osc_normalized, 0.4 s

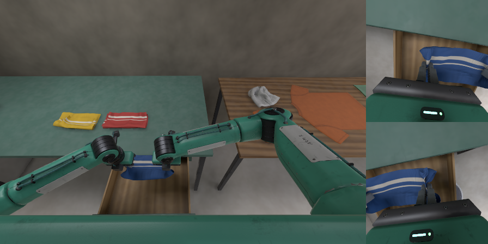R 413 70 859, 15 4 -99, 0 -100 -5, 4. L 411 251 857, 14 -6 -99, -2 -100 6, 6. Base. Head 0 50. Camera 129 1 1504, 64 0 -77, 0 -100 0

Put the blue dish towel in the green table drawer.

[-0.073, 0.019, -0.305, 0.010, 0.002, -0.001, 0.99, -0.069, 0.020, -0.308, 0.000, 0.000, 0.000, 0.87, 0.000, 0.000, 0.000, 0.000, 0.000]
